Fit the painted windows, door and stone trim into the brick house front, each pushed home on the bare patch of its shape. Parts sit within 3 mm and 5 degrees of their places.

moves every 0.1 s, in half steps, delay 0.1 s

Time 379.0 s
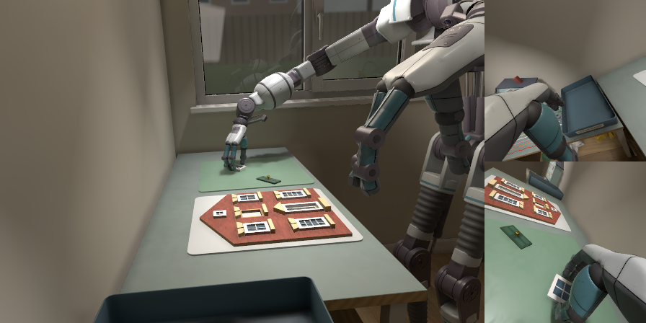C516 R492595596501600499446500416060t521518653i530599654m506599654e597490657 L549528347498600500596502529119t521513652i530370654m506370654e685506353

Rt500503500i500495500m500495500
Rt500498500i499500500m500499500
R500502502t500504500i500498500
Rt501510499i500496500m500499500
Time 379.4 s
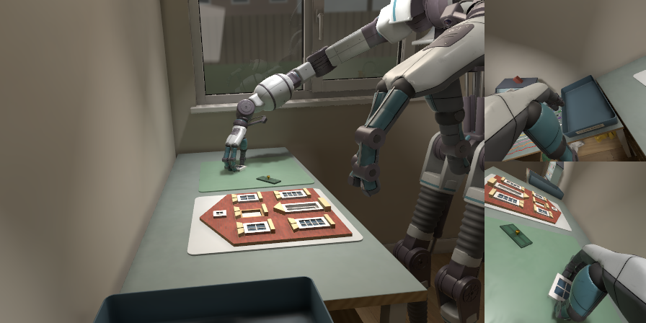C516 R492596595501600499446500416054t521520653i530595655m506594655e596491656 L549528346498600500596502529119t521513652i530370654m506370654e685506353

Rt501514498i500493499m500497499
Rt501512498i500493499
Rt501513498i500490499m500494499
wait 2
R500484500e499482506
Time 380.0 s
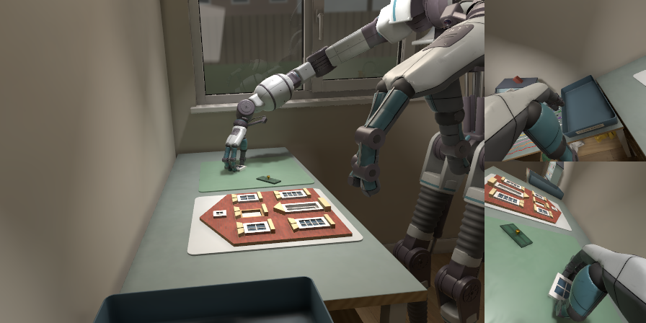C516 R492596596501600499446499416051t521523653i530594655m506594654e596491656 L549528346498600500596502529119t521513652i530370654m506370654e685506353

R501466496
R501448477500496502500
R506450452500492500500
R509464420500488500500
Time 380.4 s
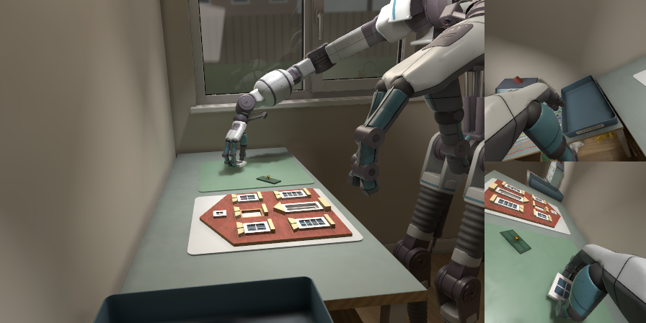C516 R492589593500600499447499415051t521523653i530594655m506594655e596487658 L549528347498600500596502529119t521513652i530370654m506370654e685506353

R510482397500484498500
R511496385500482498500
R509498383500482500500e463524463
R513502384500482500500e460524460
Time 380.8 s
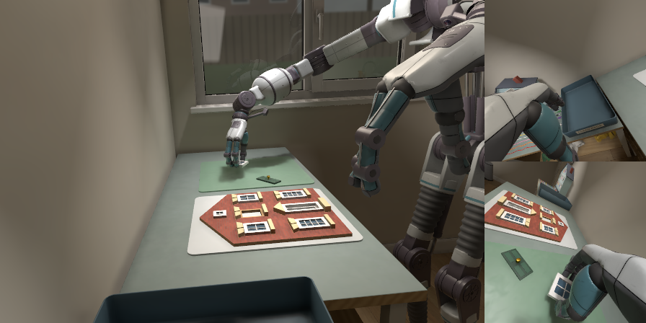C516 R494585572501600499457500410051t521523653i530594655m506594655e592489654 L549528346498600500596502529119t521513652i530370654m506370654e685506353

R513500384500480500500
R513500384500480500500
R511498385498482500500
R511500385498482500500
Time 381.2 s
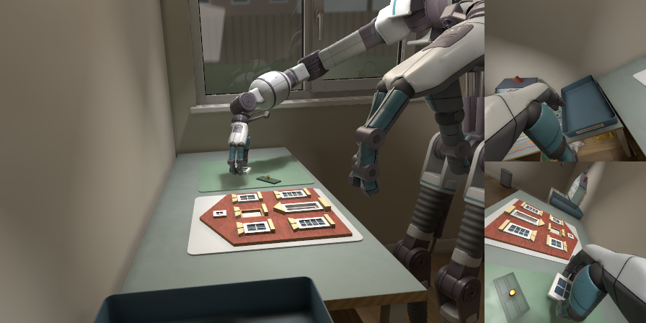C516 R496585549500600500470500405051t521523653i530594655m506594655e584495645 L549528347498600500596502529119t521513652i530370654m506370654e685506353

R513502384500482500500e458526440
R511500385500482500500e455522434
R509498385500482500500e456522432
R513502384500482500500e459528427
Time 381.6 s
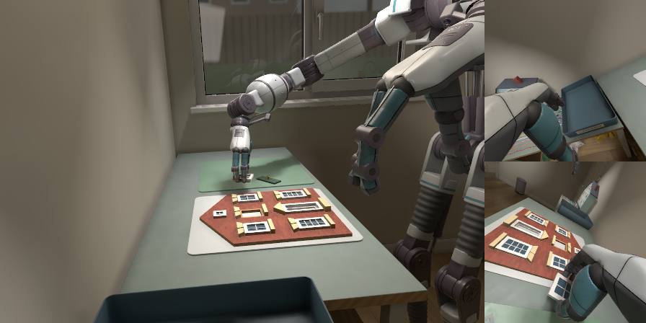C516 R499585522500600500483500401051t521523653i530594655m506594655e573502629 L549528346498600500596502529119t521513652i530370654m506370654e685506353

R513502384500482500500e461526425
R509496385498482500500e462522420
R512500387498482500500e463522416
R513502384500482500500e464520412
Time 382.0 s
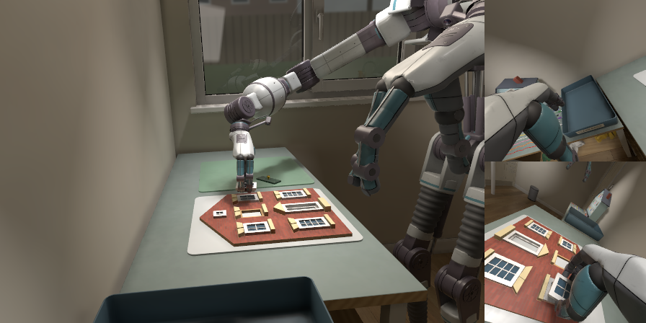C516 R501585502501600499495499400051t521523653i530594655m506594655e567506617 L549528346498600500596502529119t521513652i530370654m506370654e685506353

R512502389500482500500
R509508402500484500500
R508518425500488500500
R507526456
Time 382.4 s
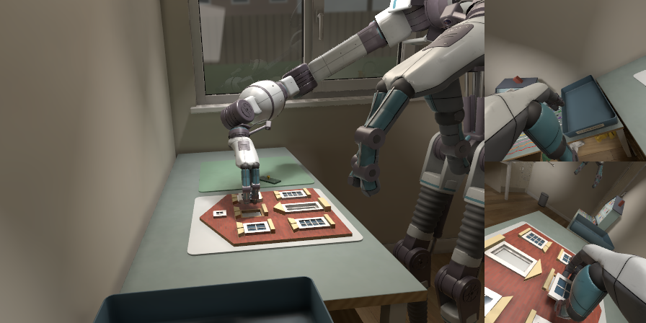C516 R503587480501600500507500400051t521523653i530594655m506594655e560510599 L549528346498600500596502529119t521513652i530370654m506370654e685506353

R502522481498498502500
R499514496
hold
R500500500500500500500
